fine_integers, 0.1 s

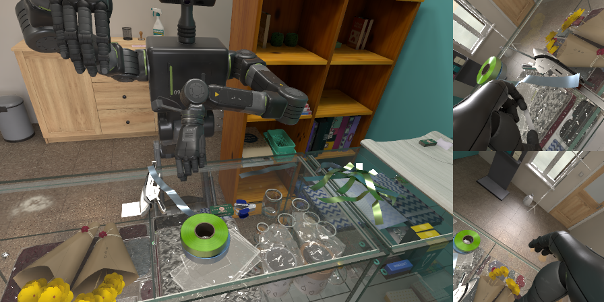R 544 -222 365, 0 0 -100, 100 0 0, 96, tips 15 -12 123, 21 106 124, 4 106 125, -13 107 122, -28 104 102. L 455 -68 18, 3 8 -100, -94 34 0, 22, tips 17 -21 107, 17 -71 108, 6 -44 68, -10 -41 60, -22 -41 54. Camera 1051 -158 504, -79 26 -56, 26 96 8
54364,-22188,36500,-22216,-22183,-64,9600,1492,-1202,12307,2112,10563,12425,394,10632,12533,-1256,10667,12163,-2815,10435,10223,45451,-6805,1764,-17690,25134,738,2157,1702,-2115,10684,1667,-7131,10785,611,-4413,6765,-1023,-4149,6004,-2185,-4055,5426

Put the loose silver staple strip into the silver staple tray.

54366,-22185,36488,-22217,-22185,-58,9600,1492,-1200,12307,2113,10562,12425,393,10631,12533,-1256,10666,12164,-2815,10434,10224,46041,-5362,2142,-16353,23233,2845,1787,1699,-2327,10646,1701,-6852,10690,613,-4414,6781,-1029,-4149,6016,-2153,-4055,5432
